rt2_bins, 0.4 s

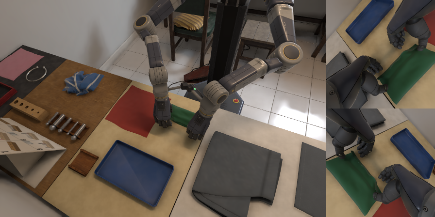R 616 -68 27, -34 1 -94, 90 29 -32, 45, tips 15 16 125, 21 77 125, 4 77 125, -12 77 122, -28 79 109. L 618 66 27, -34 0 -94, -90 30 32, 45, tips 15 -16 125, 21 -77 125, 4 -77 125, -12 -77 122, -28 -79 109. Base. Camera 1055 191 800, -49 -33 -81, -44 89 -9

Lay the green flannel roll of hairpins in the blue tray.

0 131 128 127 131 121 128 134 128 128 128 128 128 128 128 128 128 128 128 128 128 128 128 132 128 128 127 120 130 134 128 128 128 128 128 128 128 128 128 128 128 128 128 128 128 128 128 128
